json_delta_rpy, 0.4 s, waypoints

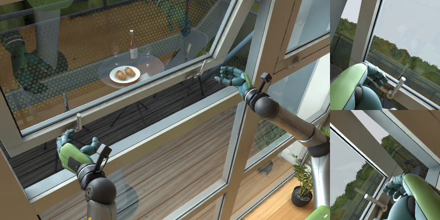R 638 -323 1559, 94 35 -1, 35 -94 -4, 56, tips 15 11 124, 21 82 126, 4 83 125, -12 83 122, -27 85 109. L 704 234 1554, 68 -66 -31, -73 -63 -26, 56, tips 15 -12 125, 21 -82 126, 4 -83 125, -12 -83 122, -27 -85 109. Camera 102 454 2180, 56 -51 -66, -67 -74 0

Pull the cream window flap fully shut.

{"right": {"position": {"x": 34.8, "y": -7.7, "z": -4.4}, "rotation": {"roll": -3.1, "pitch": -7.2, "yaw": -15.6}, "thumb": {"thumb_x": -0.1, "thumb_y": 0.1, "thumb_z": -0.7}, "index": {"index_x": 0.0, "index_y": 0.2, "index_z": 0.0}, "middle": {"middle_x": 0.0, "middle_y": 0.2, "middle_z": 0.2}, "ring": {"ring_x": 0.0, "ring_y": -0.2, "ring_z": 0.0}, "little": {"little_x": 0.1, "little_y": 0.0, "little_z": 0.0}}, "left": {"position": {"x": 31.1, "y": -8.0, "z": -5.1}, "rotation": {"roll": -17.8, "pitch": -10.0, "yaw": 7.0}, "thumb": {"thumb_x": 0.1, "thumb_y": 0.3, "thumb_z": 0.0}, "index": {"index_x": 0.0, "index_y": -0.1, "index_z": 0.0}, "middle": {"middle_x": 0.0, "middle_y": 0.0, "middle_z": -0.1}, "ring": {"ring_x": 0.0, "ring_y": 0.2, "ring_z": 0.0}, "little": {"little_x": -0.5, "little_y": 0.2, "little_z": -0.3}}}
